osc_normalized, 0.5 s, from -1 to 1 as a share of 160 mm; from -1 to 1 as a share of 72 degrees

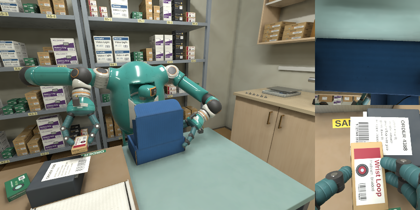R 506 -330 134, 51 -11 -85, -5 -99 9, 38, tips 0 -28 145, 12 24 146, -12 29 147. L 468 55 38, 0 -87 -50, 100 -1 0, 126, tips 0 75 145, 12 -75 146, -12 -77 145. Base. Camera 1022 -242 392, -89 33 -30, 36 93 -3

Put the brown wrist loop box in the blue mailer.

[-0.362, 0.628, -0.014, 0.000, 0.002, 0.025, 0.63, 0.000, 0.000, 0.000, 0.000, 0.000, 0.000, 0.000, 0.000, 0.000, 0.000, 0.000, 0.000, 0.000, 0.000, 0.000, -0.88, 0.000, 0.000, 0.000, 0.000, 0.000, 0.000, 0.000, 0.000, 0.000, 0.000, 0.000, 0.000]
